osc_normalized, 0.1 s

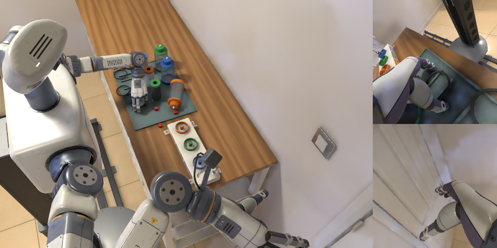R 435 -504 666, 88 0 -48, 6 -99 12, 96, tips 15 -12 123, 21 106 124, 4 106 125, -13 107 122, -28 104 102. L 355 416 21, 0 0 -100, 32 95 0, 82, tips 15 1 124, 24 -95 125, 6 -95 125, -10 -40 66, -21 -39 59. Base. Camera 183 -637 1269, 23 54 -81, 93 -37 1

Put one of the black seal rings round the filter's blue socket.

[0.000, 0.000, 0.000, 0.000, 0.000, 0.000, -1.00, 0.000, 0.000, 0.000, 0.000, 0.000, 0.000, 0.000, 0.000, 0.000, 0.000, 0.000, 0.000, 0.000, 0.000, 0.000, 0.000, 0.000, 0.000, 0.000, 0.000, 0.000, -0.54, 0.000, 0.049, 0.001, -0.006, -0.062, 0.001, 0.000, -0.056, 0.000, 0.000, 0.000, 0.000, 0.000, 0.000, 0.000, 0.000, 0.000, 0.000]
